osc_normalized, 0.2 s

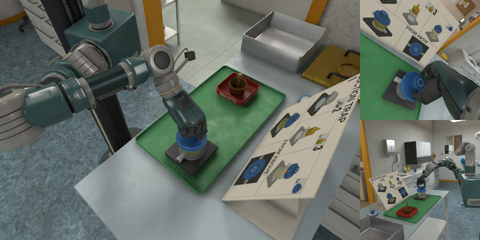R 464 -184 119, 0 0 -100, 95 -33 -1, 29, tips 15 17 124, 15 77 125, 7 44 73, -10 40 64, -22 39 56. Camera 630 -552 662, -30 56 -77, 90 44 -4

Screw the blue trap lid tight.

[0.000, 0.001, -0.002, -0.007, -0.008, 0.618, 0.44, -0.002, 0.015, 0.000, 0.000, -0.012, 0.000, 0.000, 0.000, 0.000, 0.000, 0.002, 0.007, 0.005, -0.001, 0.022]
